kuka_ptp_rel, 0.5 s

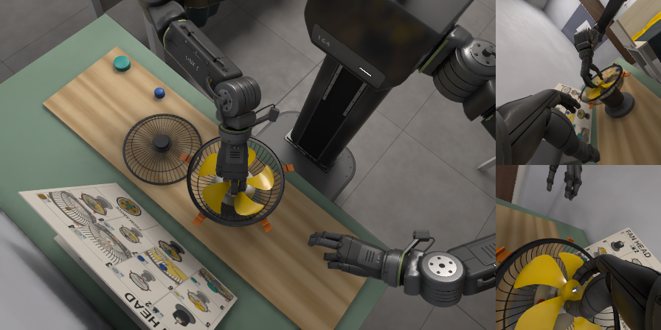R joints 76 36 -84 118 53 -66 44, 468 -7 163, 1 0 -100, 75 67 0, 33, tips 13 16 104, 21 62 106, 5 62 106, -8 36 47, -18 35 43. L joints 90 79 -100 109 142 -42 -69, 468 237 212, 14 -36 -92, -32 86 -39, 70, tips 13 2 105, 20 -80 105, 5 -80 106, -8 -34 55, -18 -33 50. Torso joints 732. Base. Camera 721 147 947, -34 -18 -92, -66 74 10

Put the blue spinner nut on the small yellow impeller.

R: GRIP(42.3)
R: SET_thumb({thumb_x 0.0, thumb_y -3.2, thumb_z 0.0})
R: SET_index({index_x -0.9, index_y 3.6, index_z 0.0})
R: SET_middle({middle_x 0.0, middle_y 4.7, middle_z 0.1})
R: SET_ring({ring_x 0.1, ring_y -0.3, ring_z 5.8})
R: SET_little({little_x -0.4, little_y -1.3, little_z 4.5})
L: PTP_REL {A1 -0.01, A2 -0.02, A3 0.00, A4 -0.05, A5 0.03, A6 -0.02, A7 -0.03}
L: GRIP(69.5)
